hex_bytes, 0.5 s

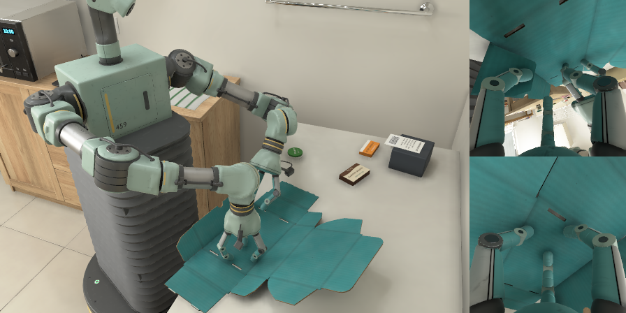R 0 832 777, 0 100 -1, -81 1 59, 51, tips 0 -33 146, 30 19 145, -27 16 145. L 30 775 914, -37 76 -53, 83 1 -56, 55, tips 0 36 147, 30 -18 147, -31 -18 147. Base. Camera 848, -2 56 83, 100 3 0

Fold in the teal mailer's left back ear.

8008008008008008009D680080080080080080080080080084E9E946B71972DA9F9BC800800800800800800800800800800800800
